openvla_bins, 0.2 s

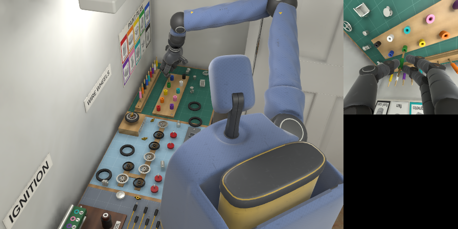R -9 -228 1975, -13 49 86, -70 58 -43, 8, tips 0 -14 176, 15 21 178, -15 13 178. Base. Camera 1249, 1 -75 -66

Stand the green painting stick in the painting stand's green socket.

128 129 129 128 128 128 0 128 128 128 128 128 128 128 128 128 128 128 128
